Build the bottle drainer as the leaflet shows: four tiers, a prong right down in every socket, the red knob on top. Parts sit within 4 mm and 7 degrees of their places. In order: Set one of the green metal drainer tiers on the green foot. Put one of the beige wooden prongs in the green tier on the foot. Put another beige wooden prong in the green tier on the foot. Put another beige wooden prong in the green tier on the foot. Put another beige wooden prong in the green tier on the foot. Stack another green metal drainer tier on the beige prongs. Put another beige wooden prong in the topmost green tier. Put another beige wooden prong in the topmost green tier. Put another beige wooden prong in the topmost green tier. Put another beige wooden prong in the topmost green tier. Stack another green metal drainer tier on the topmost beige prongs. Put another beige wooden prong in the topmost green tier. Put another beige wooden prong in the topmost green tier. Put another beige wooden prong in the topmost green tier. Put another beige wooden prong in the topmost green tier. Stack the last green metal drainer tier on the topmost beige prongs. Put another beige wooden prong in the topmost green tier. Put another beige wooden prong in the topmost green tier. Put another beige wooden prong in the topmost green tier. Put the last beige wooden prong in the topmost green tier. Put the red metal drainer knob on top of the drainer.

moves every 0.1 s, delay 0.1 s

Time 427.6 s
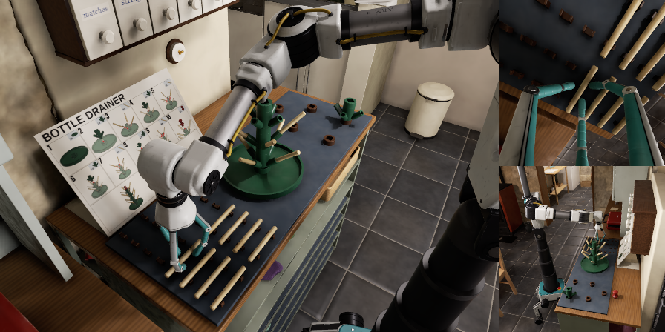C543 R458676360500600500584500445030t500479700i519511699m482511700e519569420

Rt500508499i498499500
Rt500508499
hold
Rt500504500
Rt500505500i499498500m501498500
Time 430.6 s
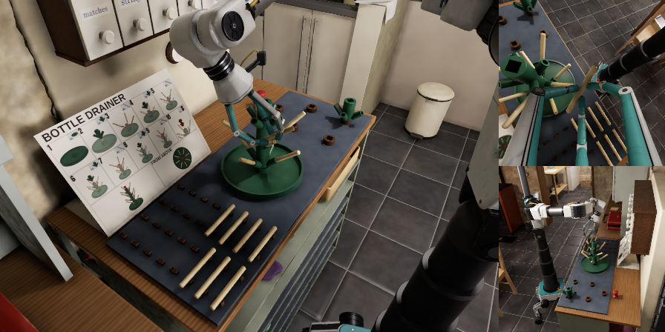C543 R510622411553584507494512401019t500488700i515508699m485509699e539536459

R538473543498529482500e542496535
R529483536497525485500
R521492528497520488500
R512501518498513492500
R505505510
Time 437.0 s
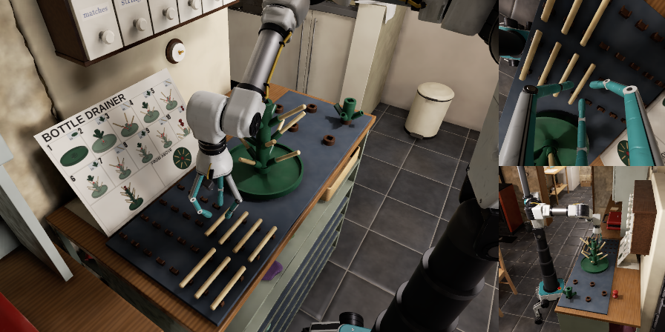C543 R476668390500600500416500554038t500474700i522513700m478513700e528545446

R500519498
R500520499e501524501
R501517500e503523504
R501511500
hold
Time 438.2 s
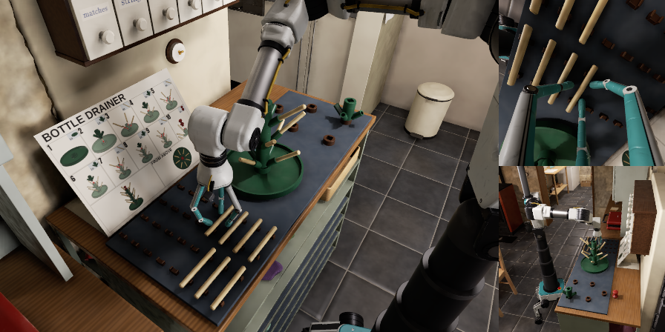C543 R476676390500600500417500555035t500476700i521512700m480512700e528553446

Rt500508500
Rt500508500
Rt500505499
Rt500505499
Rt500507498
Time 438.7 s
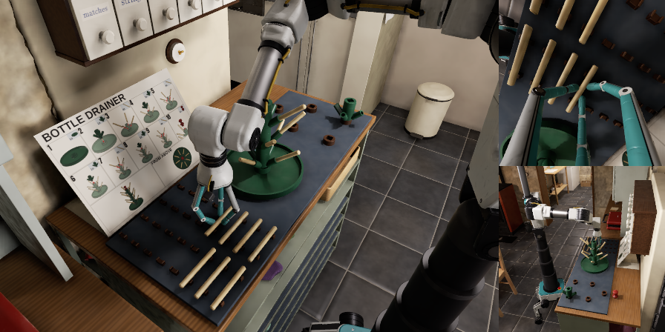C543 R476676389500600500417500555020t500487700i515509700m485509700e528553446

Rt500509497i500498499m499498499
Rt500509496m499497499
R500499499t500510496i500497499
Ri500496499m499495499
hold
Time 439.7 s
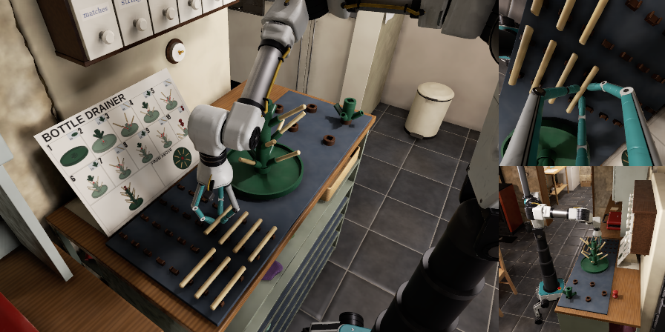C543 R475675389500600500417500555019t500489699i515510699m484510699e528552446

R507451512490500503500
R510442519486500505500e543472551
R514434527481499506500e558474561
R517430532479499508500e570478563
R519429537477498508500e579486561
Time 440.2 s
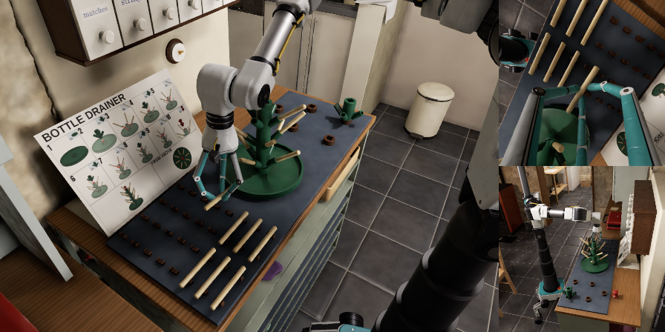C543 R478655394495599486416503555019t500489699i515510699m484510699e541543462

R519431539476497508500e583493554
R520432540475496509500e584501546
R519435540474496509500e581506537
R519443538475496509500
R518454535476496509500
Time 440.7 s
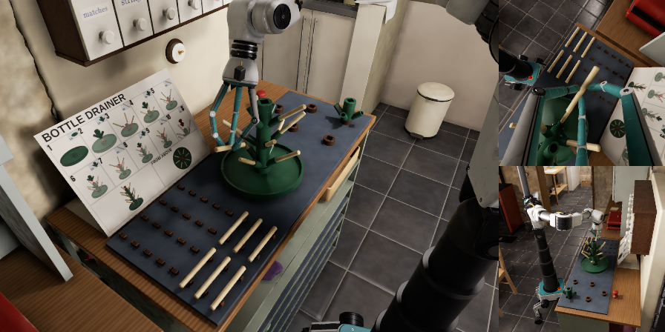C543 R484627409484587453414511549019t500489699i515510699m484510699e574539485

R516470530481496507500
R514484525486497506500
R510495517491498503500
R507501510
R504502504
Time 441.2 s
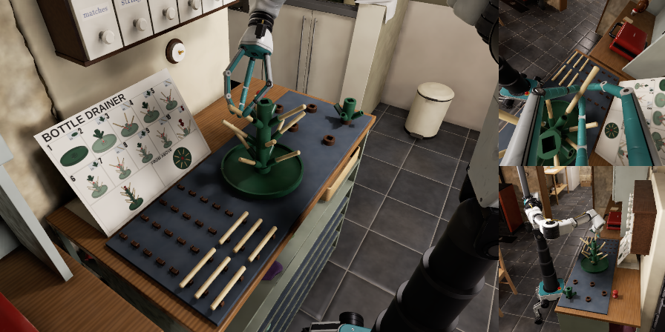C543 R490614420479570432410514542019t500489699i515510699m484510699e593544491

hold
hold
hold
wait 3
R502501499501499501500
R503503499501498502500
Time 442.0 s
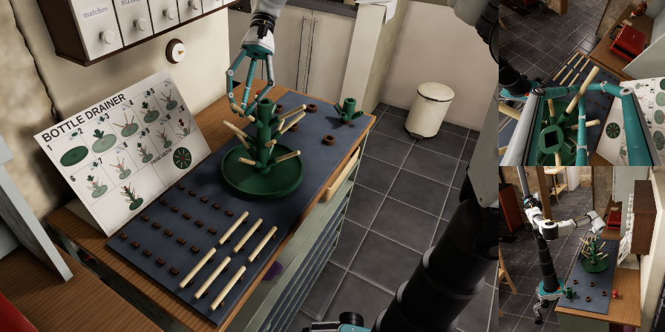C543 R491614422479569431410515541019t500489699i515510699m484510699e594545491

R504504501501498502500
R504505502
R505505504
R505507505
R506508506
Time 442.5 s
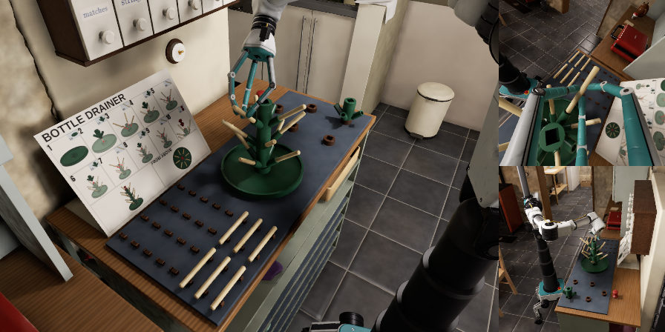C543 R492616423479569431409513540019t500489699i515510699m484510699e595546491

R506509507
R507508507
R506507506
R505506505
R504505503
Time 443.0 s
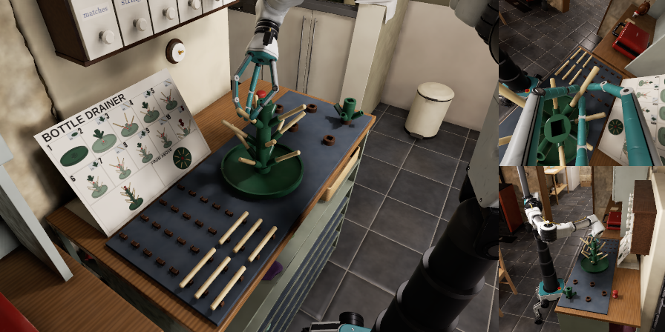C543 R494620426479569431409513540019t500489699i515510699m484510699e597547491

R503503502
R503502501
hold
hold
hold
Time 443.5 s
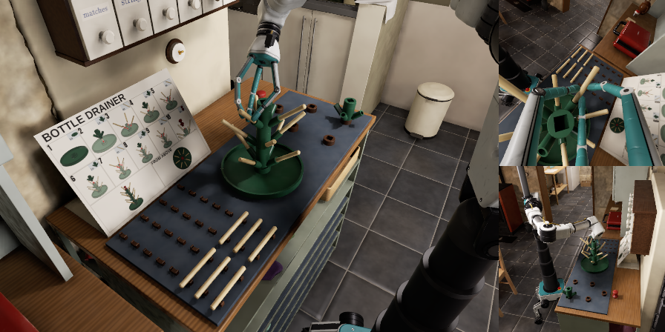C543 R495622427479569431409513540019t500489699i516510699m484510699e598548491

hold
hold
Rt500500501i500499500m500499500
R501498499t500500501i499500500m499500500
R500492498t500499500i501500500m499500500
R499483497501500500500t500499499i502501500m498501500
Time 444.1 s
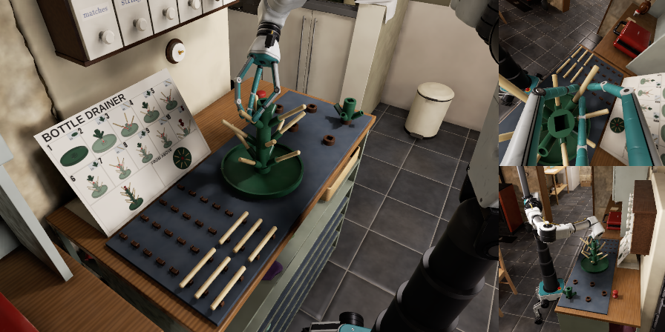C543 R495622428479569431409513540020t500488700i516511699m484510699e598548491

R496470493502500499500t500498499i503501500m498501500e498490499
R494458486504501498500t500497499i503501500m497501500e495486499
R489446475507501497500t500489500i507503500m493503500e486479497
R486440465511502496500t500489500i505502500m495502500
R483443455513503495500i502501500m498501500
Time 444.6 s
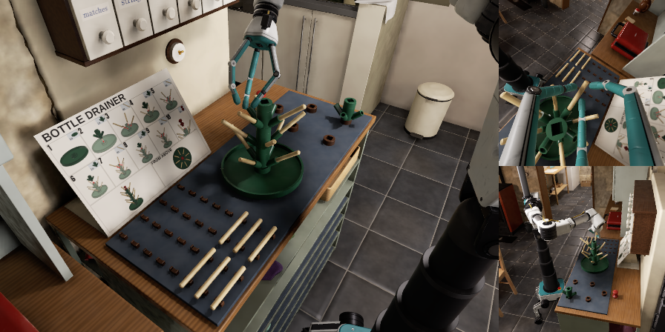C543 R492608423480573435410513541035t500479699i522513699m478513699e596543491

R481454448515503494500i499499500
R480475443515503494500
R479497442515503495500e444472477
R479522443514503495500
R479540444513502496500
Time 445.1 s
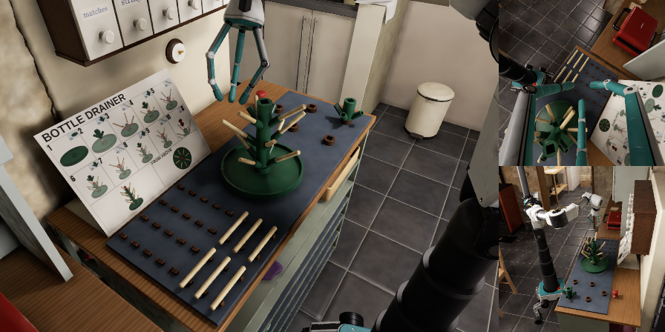C543 R485597403485587452413511547038t500475699i522513699m477513699e577531485

R481554446512502496500
R482562449511502496500e440505464
R483567452511502497500e441511460
R484568453511501497500e443516457
R484569454511501497500e444522452
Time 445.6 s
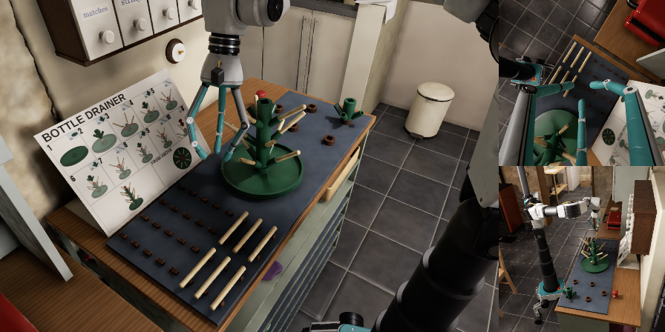C543 R477620384490594468414508551038t500475699i522513699m477513699e551529470

R484569454511501497500e445523445
R483569453512502496500
R483566451514502496500
R483562451515502496500
R484556454515501496500
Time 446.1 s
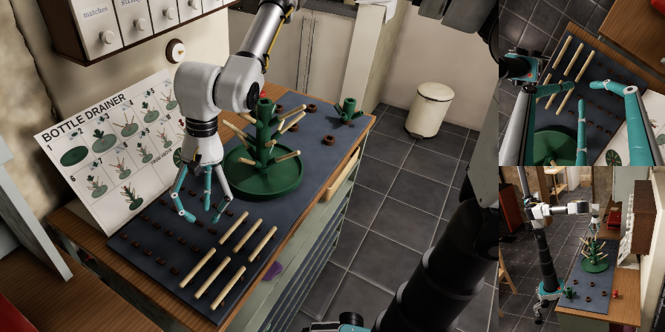C543 R470649366496599485416505554038t500475699i522513699m477513699e528539445

R488546463512501497500e473528434
R492536474509501498500
R496524485
R499516493503500500500
R500509498
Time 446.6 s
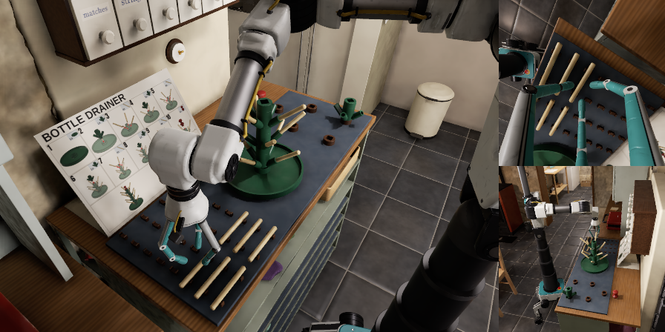C543 R466667354500600500417500555038t500475699i522513699m477513699e517550419

hold
hold
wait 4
R501505498
R500511498
R500517498
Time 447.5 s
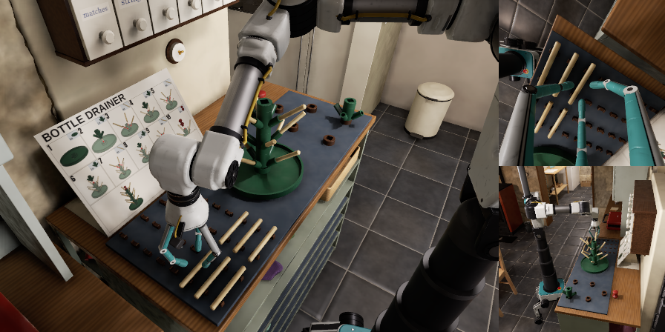C543 R466669354500600500416500555038t500475699i522513699m477513699e516552418

R500519499499501500500
R501515499
R501510499
R501504499
hold
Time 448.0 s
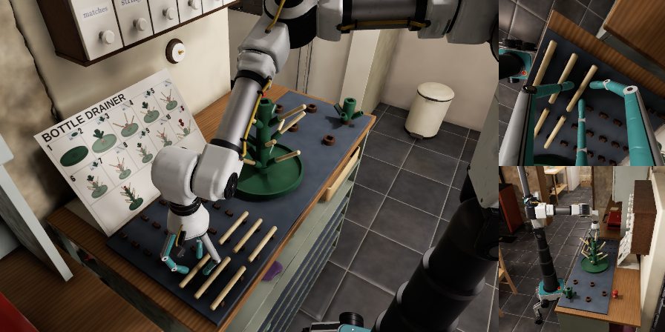C543 R465675354500600499417500556038t500475699i522513699m477513699e516557416

hold
hold
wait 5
Rt500505502i493496501m506496501
hold
Rt500506501i495497500m506497500
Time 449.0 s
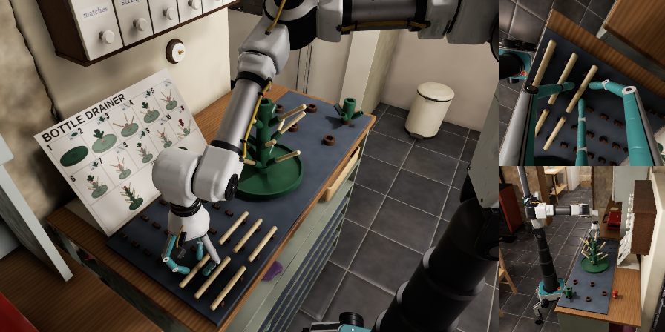C543 R466676354500600499417500556031t500477700i518511700m480511700e516557416

Rt500509499
Rt500509499
hold
Rt500504499m500499500
Rt500505499i500498500m500498500
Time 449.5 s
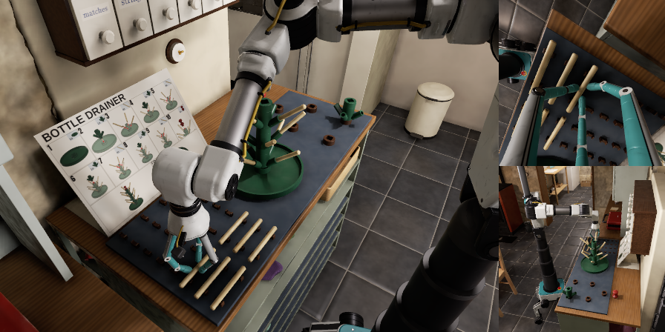C543 R466676354500600499417500556020t500487700i515510700m484510699e516557416

Rt500507498m501497500
Rt500508497i500497499m501496500
R500500500t500508497i499496499m501495500
Rt500509497
Ri499495499m501494499
Rm501494498
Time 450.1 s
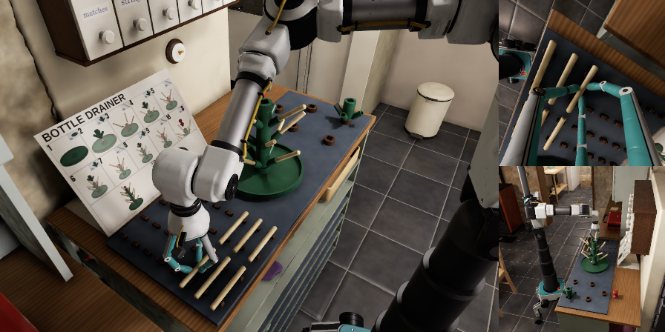C543 R466676354500600499417501555018t500489700i515509699m485509700e516557416

R500496500
R501489500
R501478504e500484507
R503467511499501500500
R505457523498504500500
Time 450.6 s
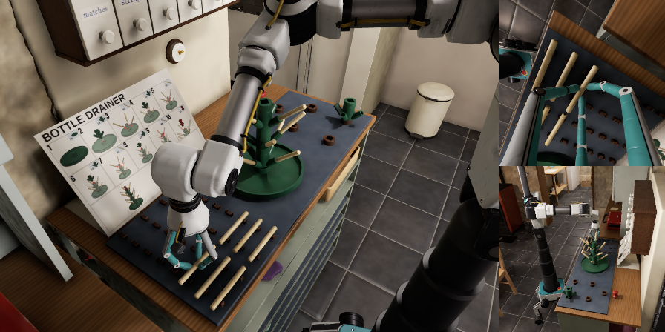C543 R465672355500600499417500556018t500489700i515509699m485509699e516556417

R507449536496506500500
R509445549494509499500e524466560
R511444558492511499500e532465566
R512445564491514500500
R513448568490516500500
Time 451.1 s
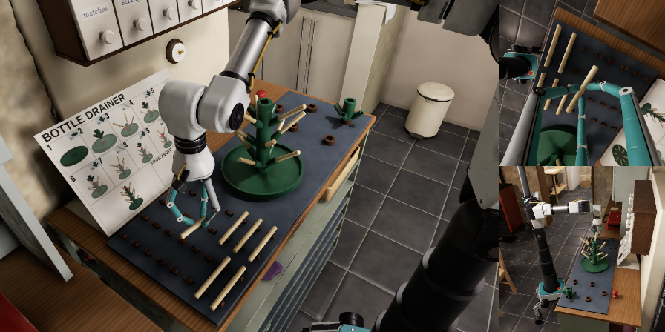C543 R468652372499600492423505564018t500489700i515509699m485509699e523542437

R514451570488518501500
R514454572487519502500e564487569
R515458572485521503500e571494566
R515461573484523504500e576497560
R516465572483525506500
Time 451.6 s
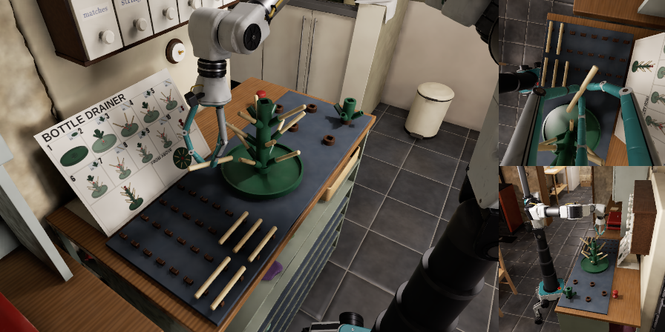C543 R473632401492596475443516580018t500489700i515509699m485509699e547533467

R516467571483526509500
R517470570483527511500
R518473568483529514500
R518477565484530516500
R518480561486531519500
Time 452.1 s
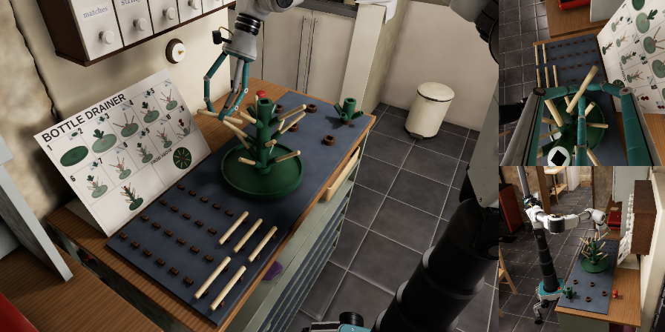C543 R477619430466585460472532591018t500489700i515509699m485509699e583538488

R517484556488531521500
R517487549491530523500
R518493538494527521500
R517497526497522518500
R516502513498515514500
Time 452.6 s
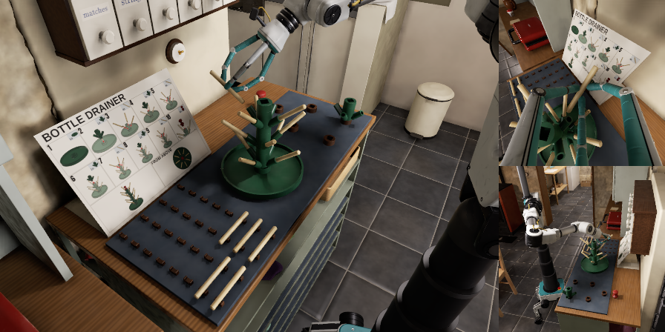C543 R481613453429564471501542591018t500489700i515509699m485509699e619550492

R512505503499508509500
R509505498499504505500
hold
hold
R501500498
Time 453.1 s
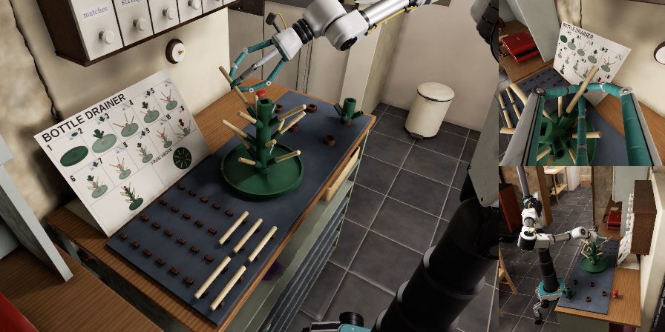C543 R484614456420556479506544590018t500489700i515509699m485509699e629552490

hold
hold
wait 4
R500499496
hold
hold
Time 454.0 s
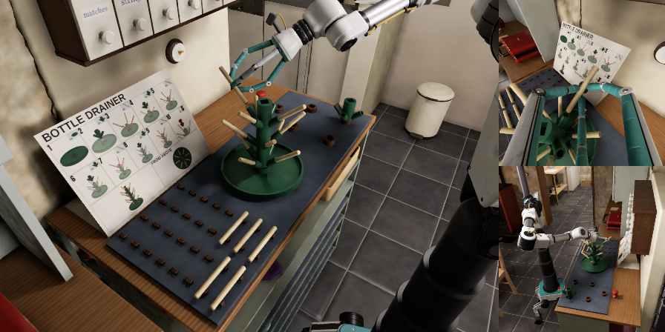C543 R484614456420556479506544590018t500489700i515509699m485509699e630553490

hold
hold
R502501497
R504503496
R505505495
R506506494
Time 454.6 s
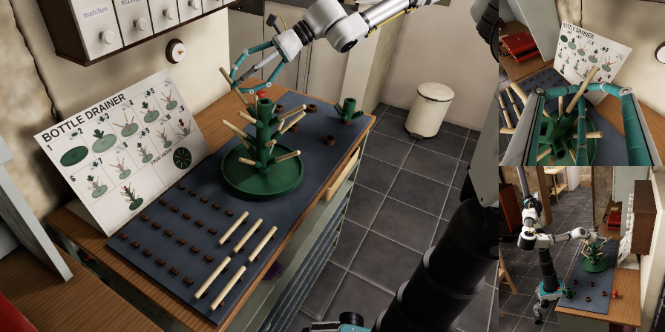C543 R485615455420556479506543590018t500489700i515509699m485509699e629553490

R507507494
R508507493
R508508493
R509509492
R509509492500499500500
